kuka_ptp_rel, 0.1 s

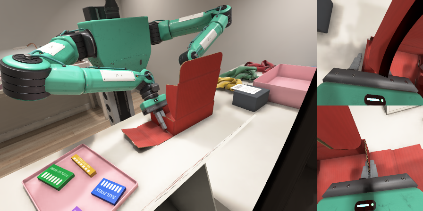R joints 87 34 -111 126 36 -82 108, 530 -113 808, 61 -4 -79, -7 -100 0, 3. L joints 101 33 -118 120 60 -63 94, 547 106 830, 42 -6 -91, -7 -100 4, 50. Torso joints 552. Base. Camera 940 -463 1184, -69 55 -46, 66 75 -9

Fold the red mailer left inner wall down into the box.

R: GRIP(18.0)
L: GRIP(50.2)
